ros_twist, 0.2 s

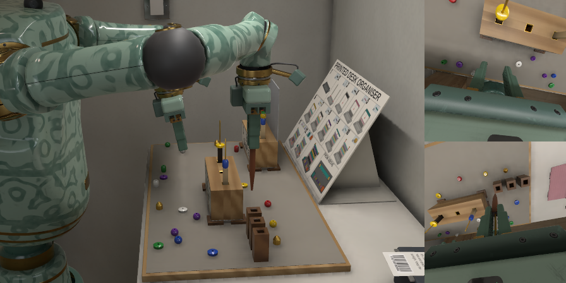R 509 -125 1024, 0 -1 -100, 1 -100 1, 10. L 370 80 953, 19 0 -98, 1 -100 0, 32. Camera 348 -1192 1412, 7 94 -34, 100 -8 -1

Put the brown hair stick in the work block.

right_twist: {linear: {x: -0.019, y: 0.224, z: 0.003}, angular: {x: 0.00, y: 0.00, z: 0.00}}
right_gripper: {position: 0.000}
left_twist: {linear: {x: -0.043, y: 0.221, z: -0.067}, angular: {x: 0.00, y: 0.12, z: -0.01}}
left_gripper: {position: 0.032}
